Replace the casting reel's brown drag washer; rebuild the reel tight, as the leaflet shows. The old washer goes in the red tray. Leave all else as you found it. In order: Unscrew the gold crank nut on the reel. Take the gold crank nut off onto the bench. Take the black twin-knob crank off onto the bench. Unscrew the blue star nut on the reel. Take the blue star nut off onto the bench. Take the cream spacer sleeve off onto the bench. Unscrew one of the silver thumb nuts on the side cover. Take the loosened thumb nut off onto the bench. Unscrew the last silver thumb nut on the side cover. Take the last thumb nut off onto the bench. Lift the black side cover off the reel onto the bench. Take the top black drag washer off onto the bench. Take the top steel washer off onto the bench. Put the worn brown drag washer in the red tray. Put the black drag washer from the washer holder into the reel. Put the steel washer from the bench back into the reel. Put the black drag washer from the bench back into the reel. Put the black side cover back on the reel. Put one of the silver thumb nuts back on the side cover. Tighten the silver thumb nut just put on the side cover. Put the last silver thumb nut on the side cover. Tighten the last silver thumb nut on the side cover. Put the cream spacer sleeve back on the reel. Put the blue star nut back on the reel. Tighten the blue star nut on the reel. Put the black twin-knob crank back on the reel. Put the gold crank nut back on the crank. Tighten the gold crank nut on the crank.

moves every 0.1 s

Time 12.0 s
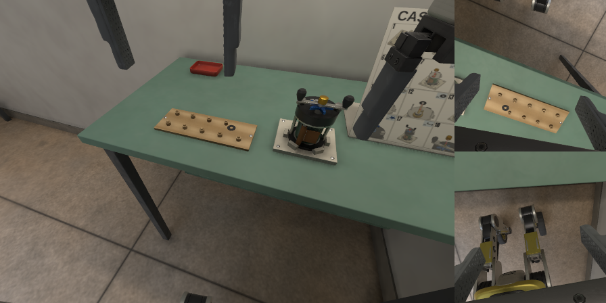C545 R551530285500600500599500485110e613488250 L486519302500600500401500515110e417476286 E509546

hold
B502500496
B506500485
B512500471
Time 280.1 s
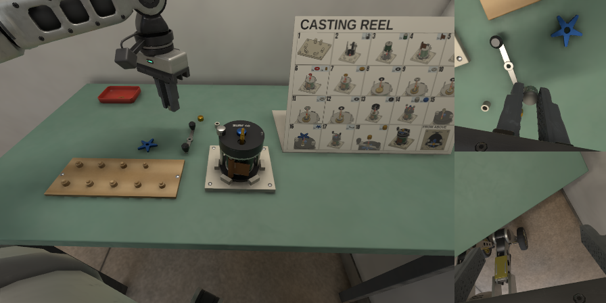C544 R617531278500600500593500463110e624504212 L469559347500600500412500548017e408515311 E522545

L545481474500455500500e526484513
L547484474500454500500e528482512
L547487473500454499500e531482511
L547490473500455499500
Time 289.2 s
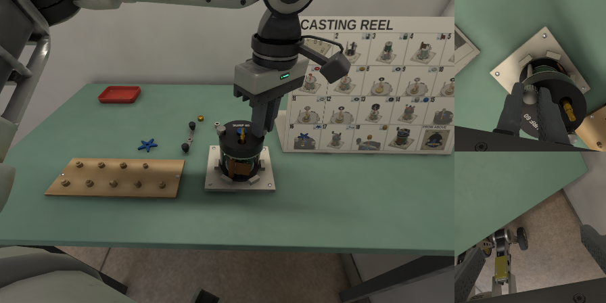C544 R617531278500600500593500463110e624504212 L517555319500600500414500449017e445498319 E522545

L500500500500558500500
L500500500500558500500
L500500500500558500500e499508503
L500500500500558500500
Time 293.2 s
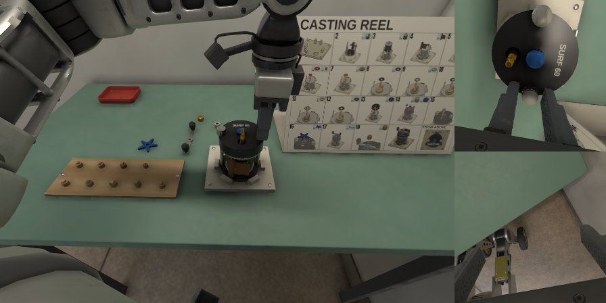C544 R616531278500600500593500463110e624504212 L517555320500600500501500600027e445508322 E522545

L500500500500442500500
L500500500499442500500e499493498
L500500500500442500500
L500500500500441500500e499490497
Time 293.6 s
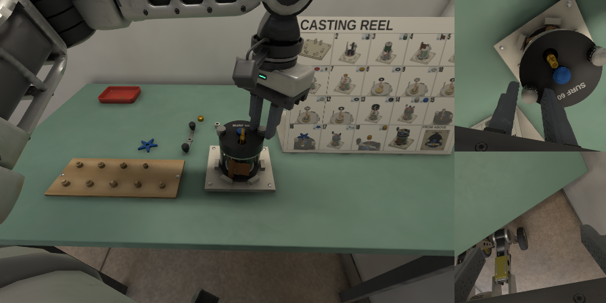C544 R617531278500600500593500463110e624504212 L517556320500600500424500565027e445505321 E522545

L500500499500442500500
L500500500500442500500
L500500500500442500500e500489496
L500500500500442500500
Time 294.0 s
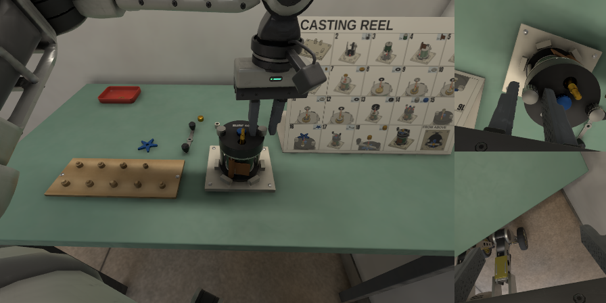C544 R617531278500600500593500463110e624504211 L517556320500600500402500482027e445501320 E522545

L500499500500442500500
L500500500500442500500
L500500500500442500500e500488495
L500500500500446500500
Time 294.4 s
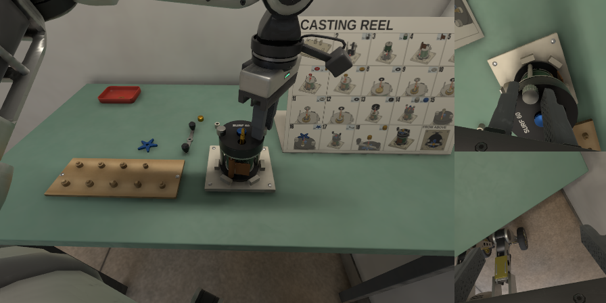C544 R617531278500600500593500463110e624504212 L517555320500600500450500413027e445497318 E522545

L500500500500466500500
L500500500500488500500
hold
hold
L500500500500500500473
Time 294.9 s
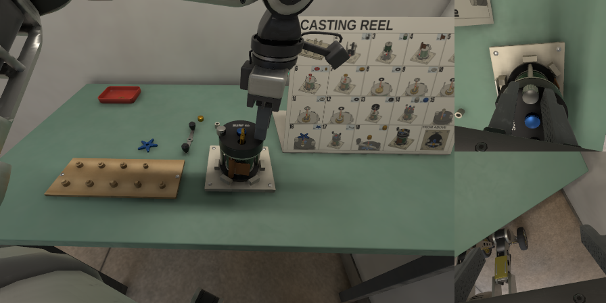C544 R617531278500600500593500463110e624504212 L517555320500600500469500405027e445495318 E522545

hold
hold
hold
L500500500500504500500
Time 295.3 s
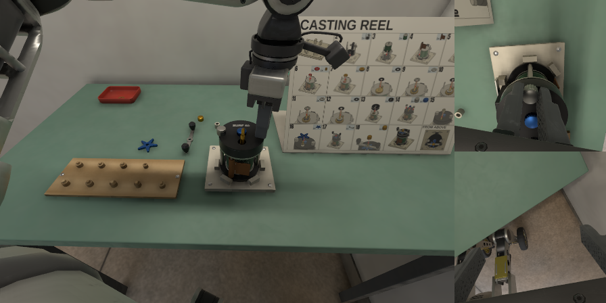C544 R617531278500600500593500463110e624504212 L517555320500600500468500405017e445495318 E522545

L500500500500525500500
L500500500500547500500e499507503
L500500500500556500500
L500500500500557500500
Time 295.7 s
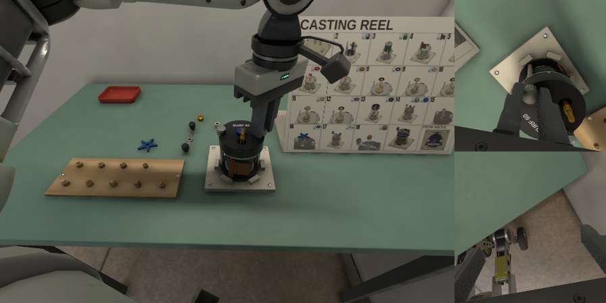C544 R617531278500600500593500463110e624504212 L517555320500600500415500447017e445498319 E522545

L500500500500558500500
L500500500500558500500e499508503
L500500500500558500500
L500500500500558500500
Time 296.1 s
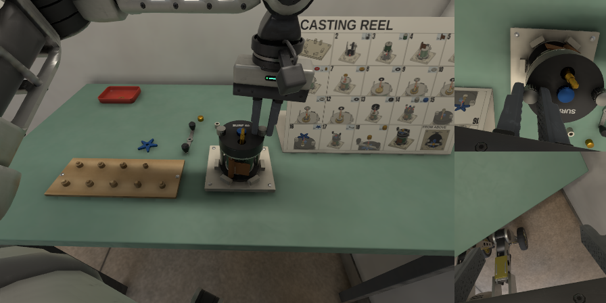C544 R617531278500600500593500463110e624504212 L517555320500600500405500531017e445502321 E522545

L500500500499558500500e499509503
L500500500499558500500
L500500500500559500500
L500500500500559500500e500507502
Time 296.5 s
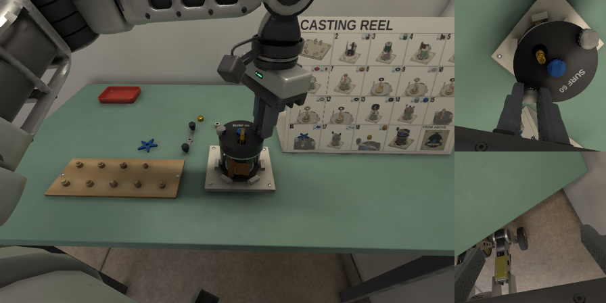C544 R616531278500600500593500463110e624504212 L517555319500600500464500593017e445507322 E522545

L500500500500558500500
L500500501500558500500
L500500501500558500500e500505501
L499500500500558500500
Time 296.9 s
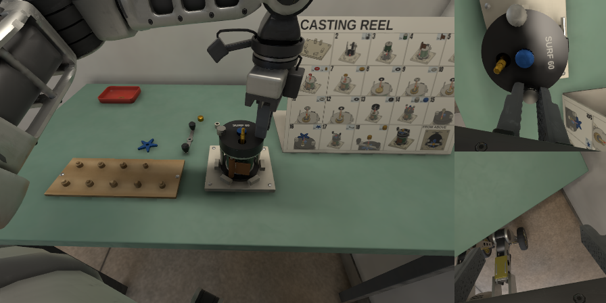C544 R617531278500600500593500463110e624504212 L517555320500600500548500588017e446509323 E522545

L499500500500558500500
L500500500500558500500
L500501500500558500500e502505501
L500501500500558500500
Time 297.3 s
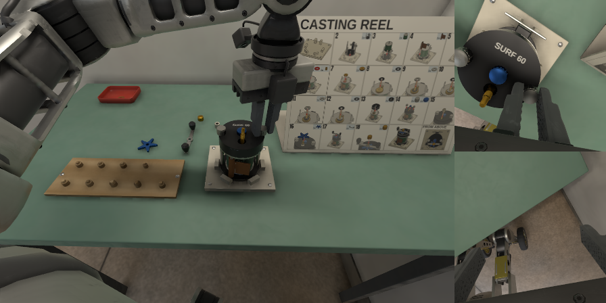C544 R617531278500600500593500463110e624504212 L517555320500600500598500519017e446512323 E522545

L500500500500558500500
L500500500500558500500e501505501
L500500500500559500500
L500500500500559500500
